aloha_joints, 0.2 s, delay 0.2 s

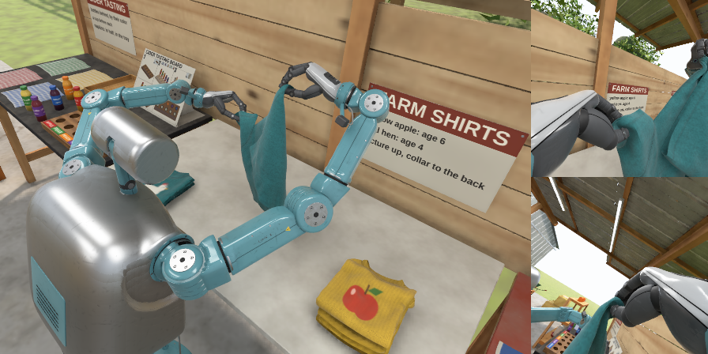R joints 118 25 -29 44 140 -92 -29, 516 -158 543, -26 83 -50, 3 52 85, 0, tips 15 43 122, 21 56 125, 5 55 124. L joints 128 53 -91 105 116 -24 46, 569 60 359, -3 -86 -51, -91 23 -35, 0, tips 16 -43 122, 21 -56 125, 4 -53 123. Torso joints 166. Base. Camera -168 -683 906, 61 52 -60, 67 -74 4
[2.231, 0.917, -1.589, 1.832, 2.022, -0.417, 0.795, 0.00, 0.016, -0.043, 0.122, 0.021, -0.056, 0.125, 0.004, -0.053, 0.123, 2.063, 0.431, -0.499, 0.769, 2.437, -1.598, -0.514, 0.00, 0.015, 0.043, 0.122, 0.021, 0.056, 0.125, 0.005, 0.055, 0.124, 0.166, 0.000, 0.000, 0.000]

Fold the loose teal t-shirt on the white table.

[2.405, 0.905, -1.626, 1.800, 1.955, -0.497, 0.819, 0.00, 0.017, -0.056, 0.116, 0.020, -0.045, 0.120, 0.004, -0.051, 0.122, 2.052, 0.509, -0.497, 0.788, 2.400, -1.637, -0.526, 0.00, 0.017, 0.057, 0.116, 0.020, 0.045, 0.120, 0.004, 0.052, 0.123, 0.165, 0.000, 0.000, 0.000]
